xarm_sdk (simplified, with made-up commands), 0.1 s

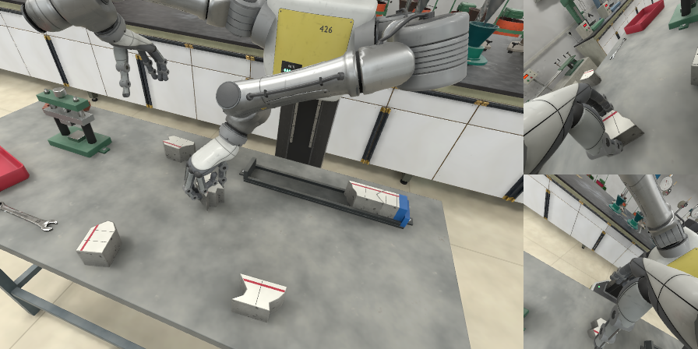R 448 -367 209, 0 0 -100, -100 6 0, 104, tips 9 -10 133, 25 112 135, 7 113 135, -11 113 131. L 574 -115 37, 0 0 -100, -82 57 0, 43, tips 13 -16 134, 25 -76 135, 6 -76 135, -11 -43 67. Base. Camera 1003 157 520, -72 -22 -65, -35 93 7
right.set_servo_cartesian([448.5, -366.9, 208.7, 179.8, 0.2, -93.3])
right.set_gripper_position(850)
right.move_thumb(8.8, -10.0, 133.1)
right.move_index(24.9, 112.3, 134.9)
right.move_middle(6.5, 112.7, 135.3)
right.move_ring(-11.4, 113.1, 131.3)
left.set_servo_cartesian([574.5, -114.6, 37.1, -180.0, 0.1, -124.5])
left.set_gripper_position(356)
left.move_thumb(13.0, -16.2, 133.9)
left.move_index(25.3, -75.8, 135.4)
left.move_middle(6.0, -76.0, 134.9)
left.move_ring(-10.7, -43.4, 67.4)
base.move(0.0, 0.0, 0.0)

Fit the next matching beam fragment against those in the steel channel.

right.set_servo_cartesian([448.4, -366.9, 208.7, 179.8, 0.2, -93.3])
right.move_thumb(8.8, -9.9, 133.1)
right.move_index(24.9, 112.2, 134.9)
left.set_servo_cartesian([574.7, -113.7, 43.2, -180.0, 0.1, -124.4])
left.set_gripper_position(237)
left.move_thumb(17.9, -62.8, 118.7)
left.move_index(23.3, -51.8, 127.4)
left.move_middle(5.3, -53.1, 125.8)
left.move_ring(-10.7, -43.4, 64.4)
